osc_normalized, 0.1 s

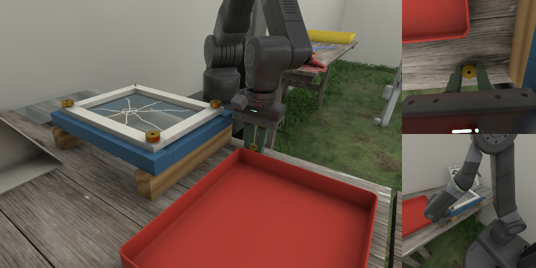R 381 291 14, 0 0 -100, -2 -100 0, 25. Base. Camera 904 496 336, -73 -51 -46, -58 82 1

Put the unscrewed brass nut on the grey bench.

[0.000, 0.000, 0.000, 0.000, 0.000, 0.000, 0.27, 0.000, 0.000, 0.000]
